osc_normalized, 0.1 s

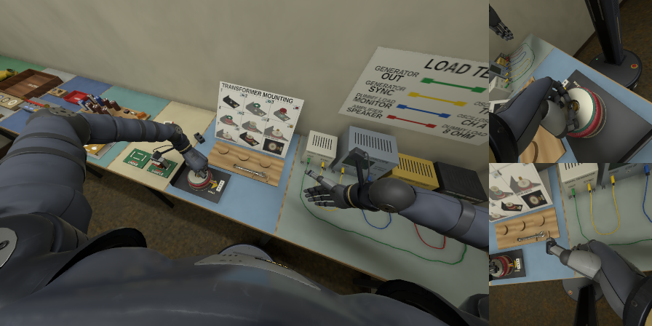R 343 -150 227, -14 80 -58, 60 -40 -70, 30, tips 86 61 87, 21 106 124, 4 107 125, -13 107 121, -29 103 103. L 444 281 61, -2 2 -100, 47 88 1, 8, tips 17 -31 106, 18 -63 108, 6 -44 72, -10 -40 64, -21 -39 58. Base. Head 10 57. Camera 120 10 733, 53 9 -84, 17 -99 0

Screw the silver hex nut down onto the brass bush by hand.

[0.000, 0.000, 0.000, 0.000, 0.000, 0.000, 0.37, 0.000, 0.000, 0.000, 0.000, 0.000, 0.000, 0.000, 0.000, 0.000, 0.000, 0.000, 0.000, 0.000, 0.000, 0.000, 0.002, 0.001, -0.002, 0.005, -0.004, 0.338, 0.82, 0.000, 0.000, 0.000, 0.000, 0.000, 0.000, 0.000, 0.000, 0.000, 0.000, 0.000, 0.000, 0.000, -0.003, 0.007, 0.000, 0.000, 0.000, 0.000, 0.000]
